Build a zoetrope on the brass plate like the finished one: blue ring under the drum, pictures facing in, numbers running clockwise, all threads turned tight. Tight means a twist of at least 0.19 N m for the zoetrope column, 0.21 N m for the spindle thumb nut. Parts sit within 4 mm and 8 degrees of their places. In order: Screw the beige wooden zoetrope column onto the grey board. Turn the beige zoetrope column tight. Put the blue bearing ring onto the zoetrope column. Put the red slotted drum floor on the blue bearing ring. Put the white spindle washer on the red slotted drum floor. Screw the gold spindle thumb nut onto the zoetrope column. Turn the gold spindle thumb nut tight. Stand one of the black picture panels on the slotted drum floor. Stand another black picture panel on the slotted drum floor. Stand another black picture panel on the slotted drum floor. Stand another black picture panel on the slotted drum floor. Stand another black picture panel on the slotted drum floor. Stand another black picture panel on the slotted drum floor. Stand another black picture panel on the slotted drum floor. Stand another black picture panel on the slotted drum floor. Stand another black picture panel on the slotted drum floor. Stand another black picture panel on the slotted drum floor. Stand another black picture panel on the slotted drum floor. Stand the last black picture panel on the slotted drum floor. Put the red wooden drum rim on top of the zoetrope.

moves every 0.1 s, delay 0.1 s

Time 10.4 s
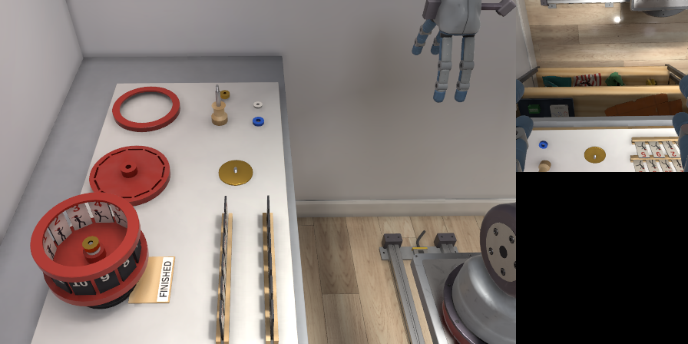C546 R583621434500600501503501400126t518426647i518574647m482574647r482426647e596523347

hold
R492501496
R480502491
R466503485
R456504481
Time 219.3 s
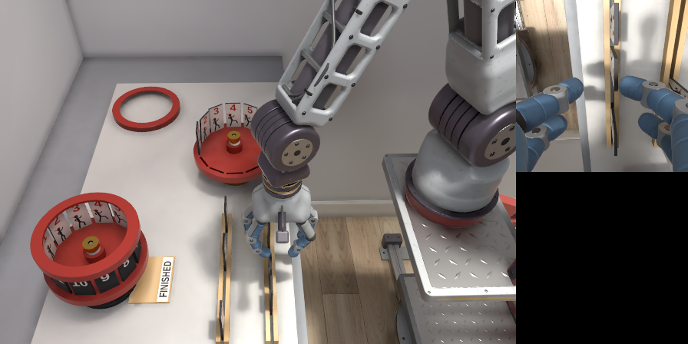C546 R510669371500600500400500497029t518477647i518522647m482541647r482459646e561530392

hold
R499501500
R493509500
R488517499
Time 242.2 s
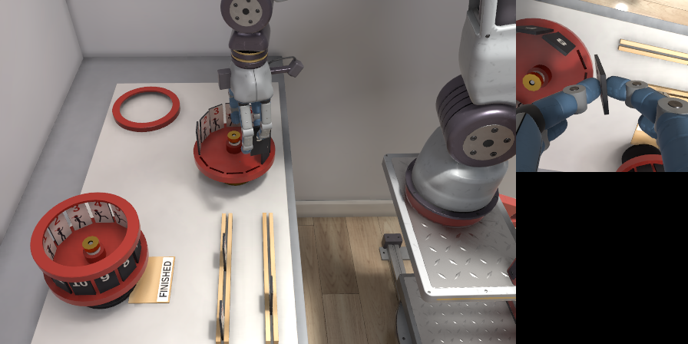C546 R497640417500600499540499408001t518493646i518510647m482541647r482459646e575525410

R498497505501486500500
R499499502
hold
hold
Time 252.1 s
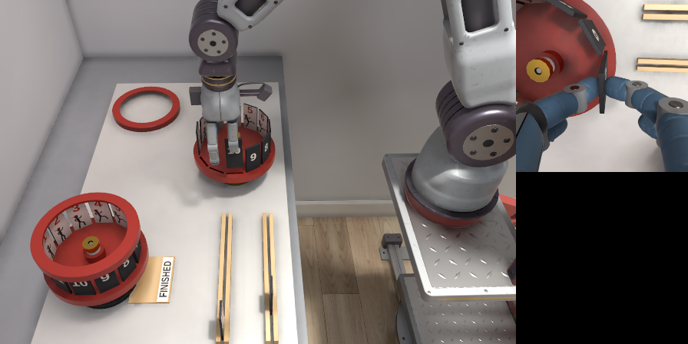C546 R484657421500600507506507400001t518493647i518509646m482541647r482459646e554531411

R500514500
R501509500
hold
hold
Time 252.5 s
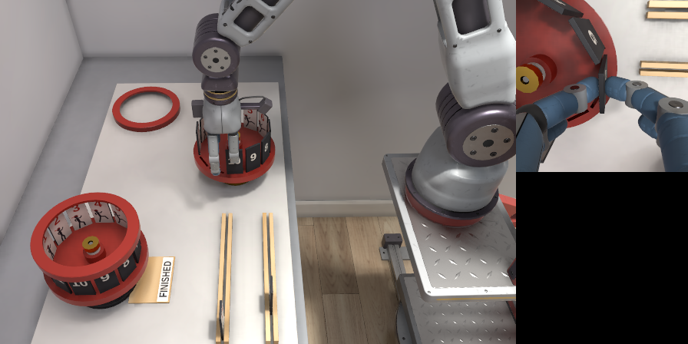C546 R484662420499600507506507400000t518493647i518509646m482541647r482459646e551532411

hold
hold
Rt500496499i500503499
hold
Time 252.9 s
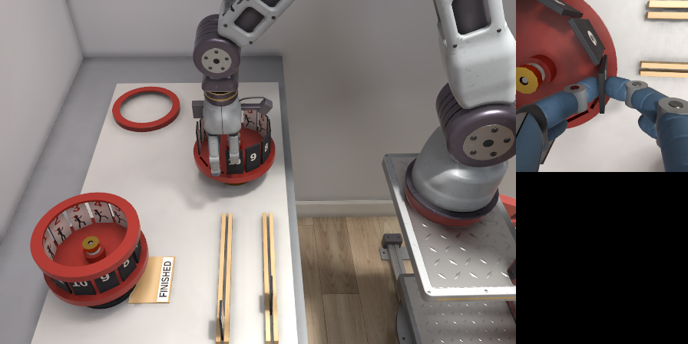C546 R484662420499600507506507400001t518493647i518509646m482541647r482459646e551532411

Rt500496499
Rt500496499i500503499
Rt500494500i500504500
Rt500493501i500505501
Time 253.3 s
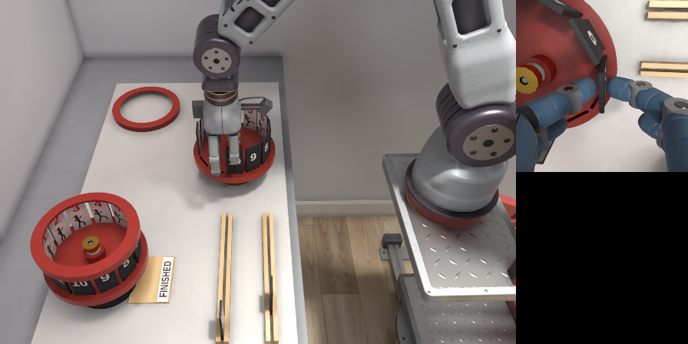C546 R484662420499600507506507400009t518487645i518512645m482541647r482459646e552532411

Rt500492501i500506501
Rt500493501i500506501
Ri500505501
Ri500505501
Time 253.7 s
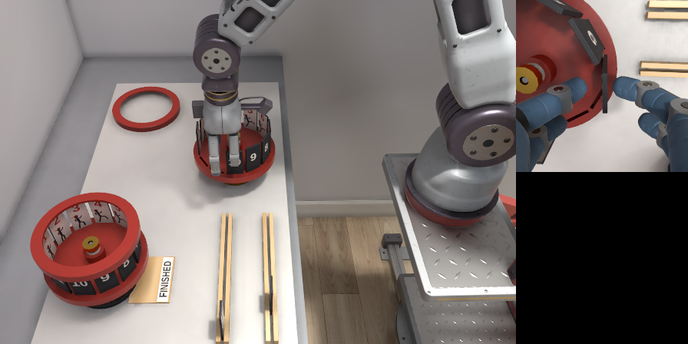C546 R484662420499600507506507400024t518478646i518519646m482541647r482459646e552532411

hold
hold
R499487500
R500474498500502500500
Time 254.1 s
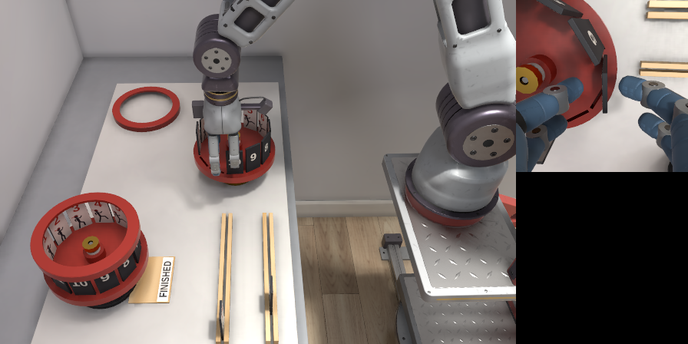C546 R484661420499600507506507400029t518477647i518523647m482541647r482459646e553532411

R506470487500510500500
R511476474499519500500
R516492463499528500500
R518508457499533500500
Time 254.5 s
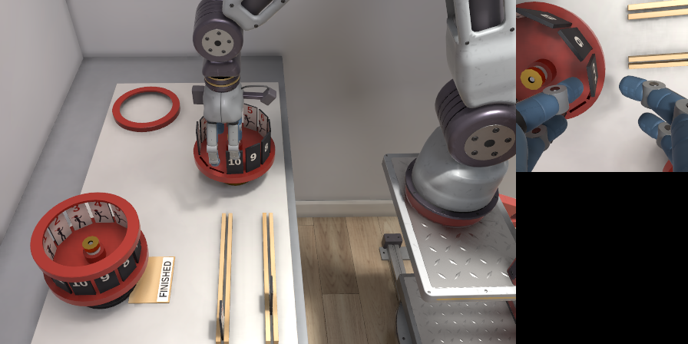C546 R487650413500600506487506401030t518477647i518523647m482541647r482459646e562528407

R519516454498535500500
R520517455498535500500
R520518455498535500500
R520517454498536501500
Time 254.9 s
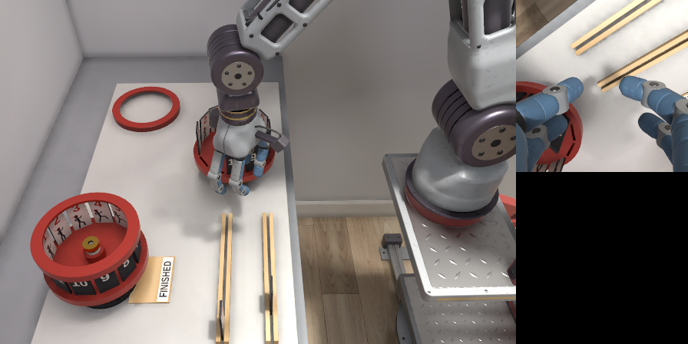C546 R496657393502600504440504420030t518477647i518523647m482541647r482459646e561529401

R520516454498536502500
R520517455498535501500
R519517456499535501500
R518516457499533501500
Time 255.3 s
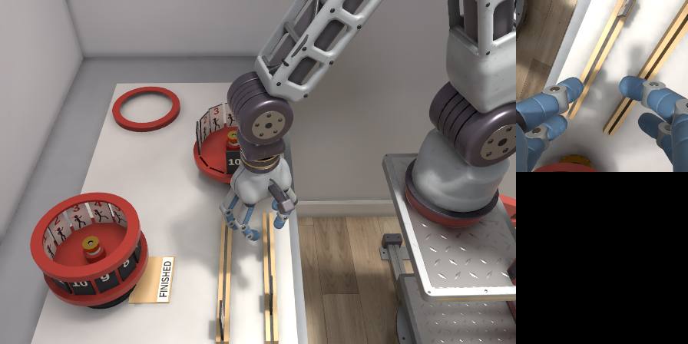C546 R505664373501600501408502462030t518477647i518523647m482541647r482459646e561530393

R515512465499527502500
R510509476499520501500
R505505488499511500500
R501502496
